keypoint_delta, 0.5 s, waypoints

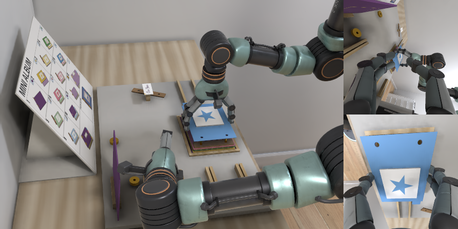R 125 691 923, 0 100 6, -98 1 -18, 113, tips 0 -66 146, 12 63 147, -12 64 147. L -1 588 680, 1 30 95, 18 -94 29, 24, tips 0 21 145, 12 -20 147, -12 -20 147. Base. Camera 1554, 2 59 81, 100 -3 0

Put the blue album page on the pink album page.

R498507500489500497517502502t500526503i500480502m500481502 L500500500501496501499504499t500500500i500500500m500500500 B500500500
